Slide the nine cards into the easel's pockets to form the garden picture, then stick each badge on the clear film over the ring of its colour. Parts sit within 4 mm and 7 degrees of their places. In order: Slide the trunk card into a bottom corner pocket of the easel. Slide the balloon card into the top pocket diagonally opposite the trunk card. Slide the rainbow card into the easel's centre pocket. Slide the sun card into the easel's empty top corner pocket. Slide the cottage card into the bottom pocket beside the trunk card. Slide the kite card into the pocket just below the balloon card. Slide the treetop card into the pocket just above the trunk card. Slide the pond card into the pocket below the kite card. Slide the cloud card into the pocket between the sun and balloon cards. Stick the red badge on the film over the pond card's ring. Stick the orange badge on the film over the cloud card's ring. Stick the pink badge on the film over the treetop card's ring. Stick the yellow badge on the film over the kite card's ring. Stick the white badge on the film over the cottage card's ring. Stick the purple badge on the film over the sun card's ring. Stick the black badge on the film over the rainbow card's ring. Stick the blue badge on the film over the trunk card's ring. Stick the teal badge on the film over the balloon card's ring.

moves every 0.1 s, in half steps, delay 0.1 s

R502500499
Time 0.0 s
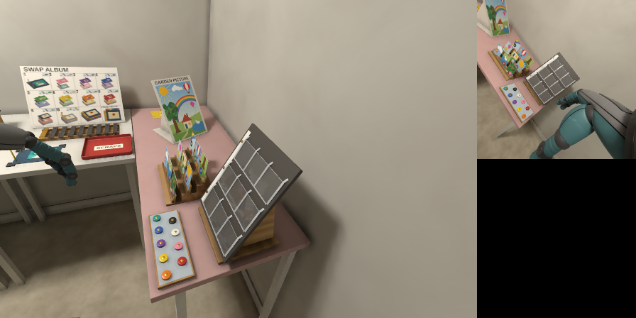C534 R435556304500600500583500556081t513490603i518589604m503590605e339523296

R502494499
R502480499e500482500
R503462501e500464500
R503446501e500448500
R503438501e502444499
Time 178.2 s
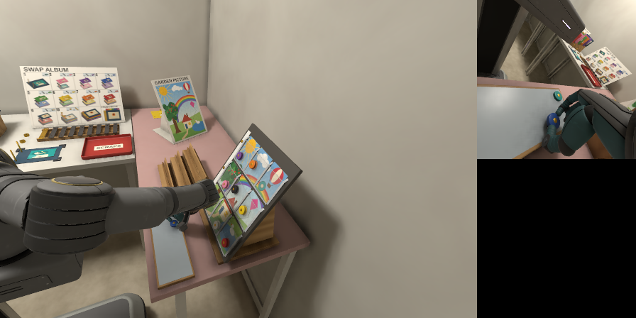C534 R465647367499600501415498553011t514522590i515554592m506537555e452561299

Rm500500503
R500490500500500496500m500500502
R503474501503500490500t500502499i500498499
R507458502508500480500t500504499i500497499m500500499
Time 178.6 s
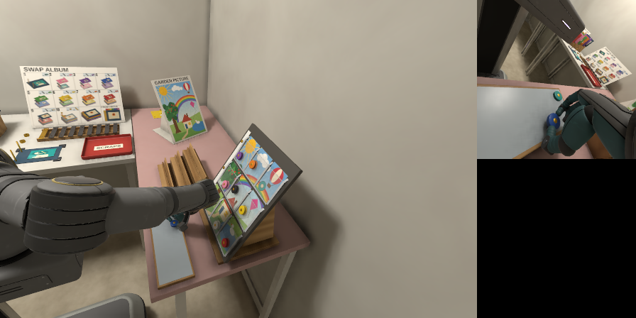C534 R465647367500600501415499553012t514521590i515554591m506537559e452560298

R512452504512500470500m500500498
R517456506517500464500m500500497e470458464
R523464511517500460500t500502499e471466466
R527472516519500459500t500501499i500498499
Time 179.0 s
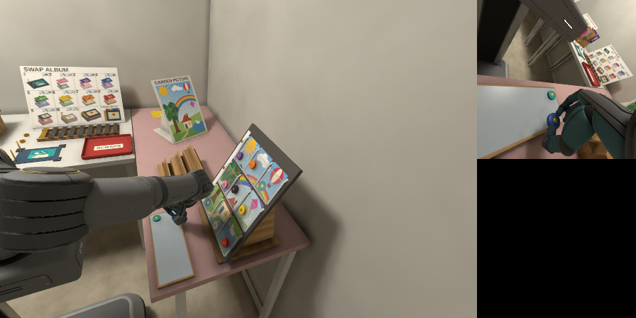C534 R468639368517598509416510553011t514522591i515555591m506537557e447553293

R530480519519500459500m500500501
R529484521519500459500t500500499i500498500m500500502
R526484525516500458500
R520482527516500458500t500499500m500500502
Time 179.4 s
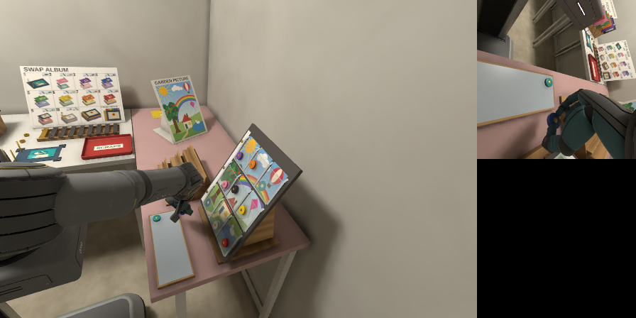C534 R474635372540590519420524555011t514522590i514555592m506537557e444548290

R517482530518500457500i500499499m500500502
R519486529519500459500
R523494528519500459500m500500502
R529506526517500460500t500502500i500498500
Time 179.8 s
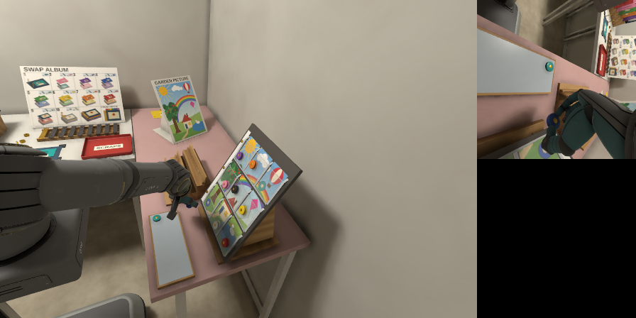C534 R478632377561575527428538558012t514521590i515554591m506537559e442542293

R530516525517500460500t500503499i500497499m500500499
R536518523518500461500m500500498
R542518521517500464500m500500497
R544514516513500472500
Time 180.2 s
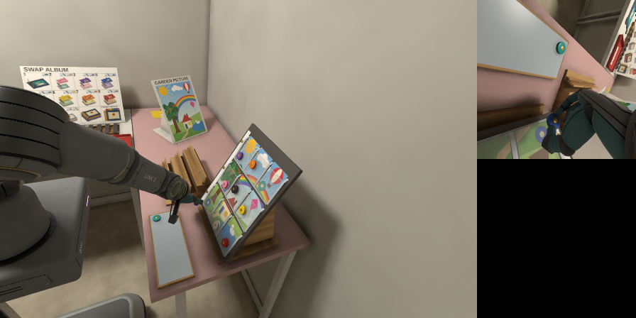C534 R483635382576556534437547562011t514522590i515554592m506537559e443532311

R536512510t500501500
R526510507i500498500m500500501
R517508505t500500499m500500502
R510506505499500498500t500500499
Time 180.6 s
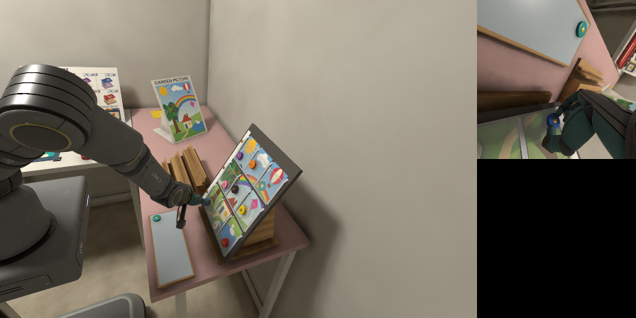C534 R489636384581547537442550565011t514522591i514555592m506537558e445534315

Rm500500502
hold
hold
hold
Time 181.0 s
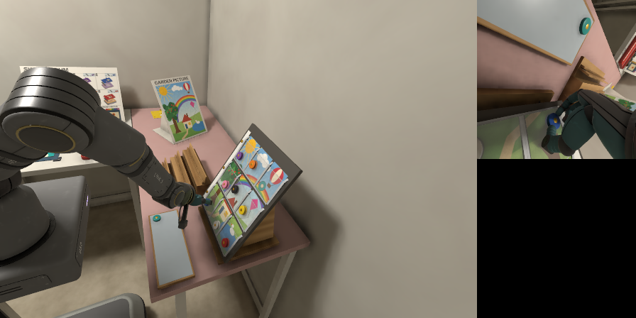C534 R490637384581546536442550564011t514522590i515554592m506536561e445534316

Rm500500501
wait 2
Ri500499500
Ri500499500m500500499
Rt500499500i500501500
Rt500498500i500502500
Rt500497500i500503500
Rt499496501i499504501
Rt499494501i499507501m500500501
Ri499508501m500500502
Rt500495500i499507500
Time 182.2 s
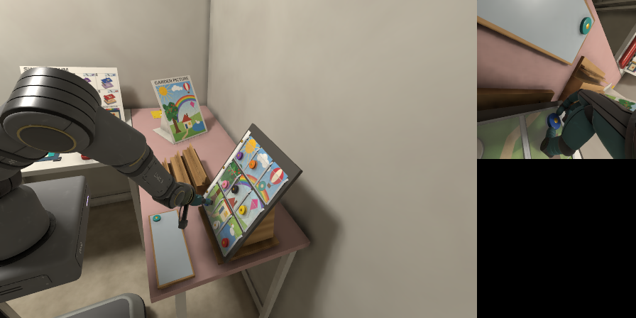C534 R490637384581546536442550564018t513517590i514559591m506536561e445534316

Rt500497500i499505500
R502500499t500500501i499502500
R499498498t500501500i500498500
R492494496t500505499i501494499m500500498
